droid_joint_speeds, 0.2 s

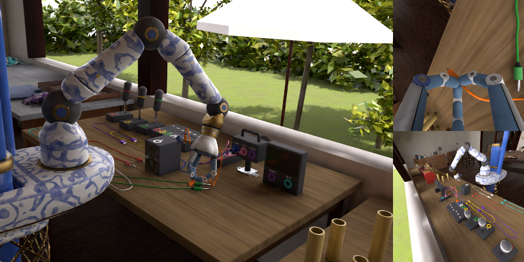R joints 28 43 -1 99 -22 63 -15, 366 -261 846, -48 -13 -87, 87 -1 -49, 2, tips 0 -8 129, 9 3 133, -9 3 133. Torso joints 515. Base. Camera -429 -1058 1376, 67 68 -31, 72 -69 5

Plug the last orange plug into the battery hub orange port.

[-0.48, -0.26, -0.12, 0.08, 0.02, -0.25, 0.93, 1.00, 0.000, 0.000, 0.000, 0.000, 0.000, 0.000, 0.000, 0.000, 0.000, 0.000, 0.000, 0.000, 0.00]
